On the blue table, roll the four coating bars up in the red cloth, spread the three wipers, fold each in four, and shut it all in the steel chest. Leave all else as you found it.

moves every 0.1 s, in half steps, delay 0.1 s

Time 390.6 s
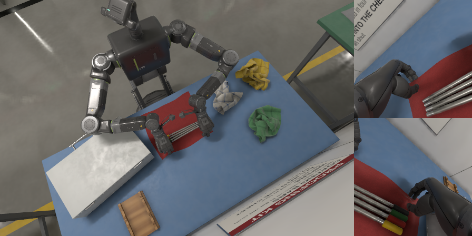C567 R474784323500600500547500412017t515531624i524563625m506562625r490540566l479539560e383735341 L524785346500600500453500588012t515466624i523440625m506439625r490460565l478461559e561733432

R501508496 L499508502
R501512498 L500508503
R500514500 L499510502
R499514502 L499508502
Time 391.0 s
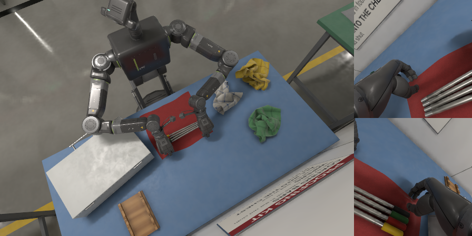C567 R475787322500600500547500412016t515531624i524563625m506562625r490541566l479539560e383736341 L524787346500600500453500588015t515468624i523438626m506438625r490460566l478461560e560735432

R500514503 L499510502
R500514503 L500510503
R500510503t500499500i500501500m500502500 L499508504t500503500i500497500m500497500
R497504503 L498502506
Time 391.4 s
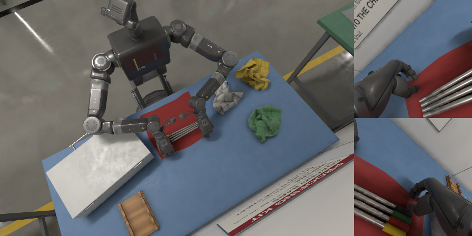C567 R475790322500600500547500412017t515531624i524563625m506563625r490540566l479539560e383738341 L524790346500600500453500588017t515469624i523438626m506437625r490460566l478461560e560736432

R496498505t500497500i500503500m500503500 L496498507t500505500i500495500m500496500
L496498507m500497500
R498496506t500496500i500503500m500503500 L498498506t500504500i500496500m500496500
R498498506i500502500 L498498506
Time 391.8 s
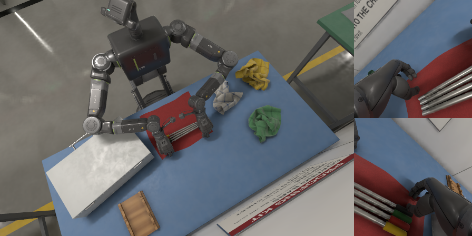C567 R474790322500600500547500412022t515529624i524566625m506566625r490540566l479539560e383738341 L524790347500600500453500588026t515474624i523432626m506432625r490460566l478461560e560736433

R498498506t500495500i500503500m500503500 L496498507t500504500i500496500m500496500
R498498506t500495500 L496498507t500504500m500497500
R498498506t500494500i500504500m500503500 L495498506t500505500i500496500m500496500
R498498506t500495500 L495496506i500496500m500496500
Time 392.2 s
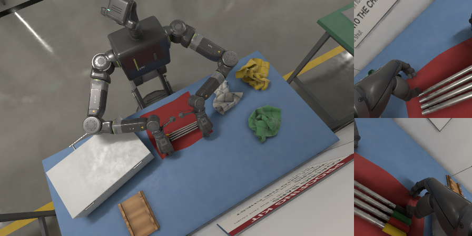C567 R474790323500600500547500412030t515524624i524569625m506569625r490540566l479539560e382738341 L523790348500600500453500588035t514478624i523428626m506428625r490460566l478461560e561736433

R496498505t500494500i500503500m500504500 L496498507t501505500i500496500m500496500
R496498505t500495500i500502500 L496498507t501504500i500496500m500496500
R498498506t500494500i500503500m500504500 L496498507t500505500i500496500m500496500
R498498506t500495500m500502500 L496498507t500506500i500496500m500496500
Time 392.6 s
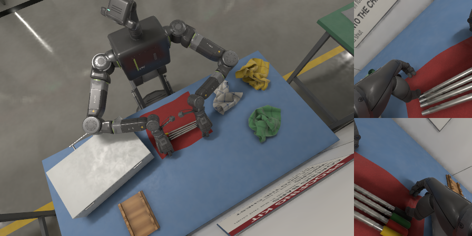C567 R474790324500600500547500412040t515518624i524573626m506573625r490541566l479539560e382738342 L522790349500600500453500588045t515482624i523423626m506423625r490460566l478461560e561736433

R498498506t500495500i500503500m500503500 L496498507t500507500i500496500m500496500
R496498505 L496498507t500507500i500497500m500497500
R496498507t500495500i500503500m500503500 L496498507t500507500i500496500m500496500
L496498507t500507500i500496500
